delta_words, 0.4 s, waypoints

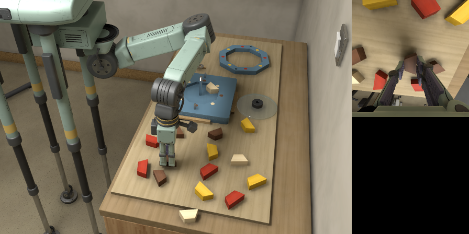R -25 859 820, 0 100 0, -9 0 -100, 29. Base. Camera 1771, 0 65 76, 100 0 0

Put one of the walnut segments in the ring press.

R right 51 up 40 away 103 ccw 26 close 8 B500500500
